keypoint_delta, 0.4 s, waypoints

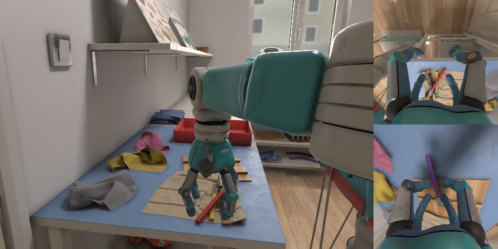R 83 303 959, -29 96 1, 62 20 -76, 30, tips 0 -22 123, 22 0 123, 0 22 123, -22 0 123. L 44 259 434, 0 100 0, -82 0 -57, 69, tips 0 42 123, 41 0 123, 0 -41 123, -41 0 123. Base. Camera 371, 0 24 97, 100 0 0

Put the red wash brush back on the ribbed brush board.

R474470340542508526530504507t500500500i500500500m500500500 L500500500496500498504500503t500500500i500500500m500500500r499500500 B500500500
